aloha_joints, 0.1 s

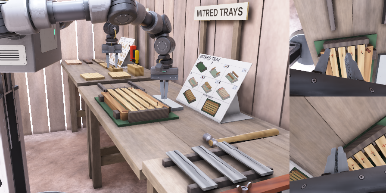R joints 99 -3 -118 63 -69 20 -106, 608 -49 132, 0 -1 -100, -99 11 0, 3. L joints 124 71 -124 136 -81 6 -118, 348 430 187, 0 0 -100, 100 1 0, 35. Torso joints 711. Base. Camera 505 -1179 434, 2 97 -26, 100 -2 0
[2.169, 1.243, -2.172, 2.365, -1.421, 0.105, -2.060, 0.32, 1.730, -0.052, -2.056, 1.095, -1.203, 0.357, -1.857, 0.03, 0.711, 0.000, 0.000, 0.000]

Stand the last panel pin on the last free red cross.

[2.168, 1.244, -2.172, 2.364, -1.421, 0.105, -2.062, 0.32, 1.730, -0.052, -2.056, 1.093, -1.204, 0.357, -1.857, 0.00, 0.711, 0.000, 0.000, 0.000]
